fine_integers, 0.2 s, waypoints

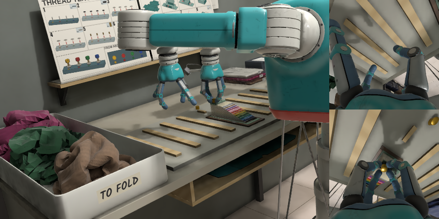R 439 -49 83, 1 -1 -100, -38 -92 1, 19, tips 0 -16 123, 16 0 123, 0 16 123, -16 0 123. L 462 148 125, 0 -1 -100, -21 -98 1, 57, tips 0 35 124, 97 0 108, 0 -36 123, -95 0 110. Base. Camera -318 1101 456, 63 -73 -27, -77 -62 -13
43938,-4934,8304,30714,-6096,145,1904,0,-1639,12290,1578,0,12269,0,1605,12286,-1597,0,12278,46174,14811,12511,31158,-3234,70,5742,0,3527,12358,9653,0,10830,0,-3554,12336,-9516,0,10957,0,0,0

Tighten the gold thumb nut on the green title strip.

43935,-4905,8249,30721,-6133,132,1905,0,-1648,12290,1526,0,12266,0,1564,12286,-1557,0,12279,46175,14812,12467,31157,-3232,62,5770,0,3595,12306,9660,0,10853,0,-3643,12332,-9655,0,10873,6,-2,0
